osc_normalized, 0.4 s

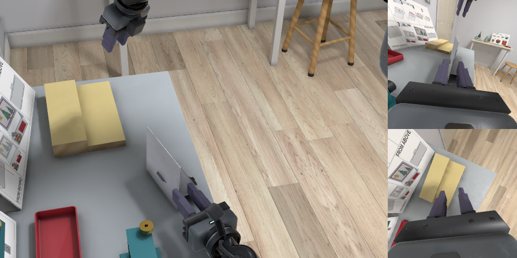R 461 -575 235, 26 -38 -89, -82 -57 1, 31. L 375 -224 76, 30 -95 0, -95 -30 0, 24. Camera 550 529 911, -19 -74 -65, -97 23 2

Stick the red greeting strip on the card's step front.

[0.000, 0.000, 0.000, 0.000, 0.000, 0.000, 0.35, -0.075, 0.235, 0.376, 0.000, 0.000, 0.000, 0.49]
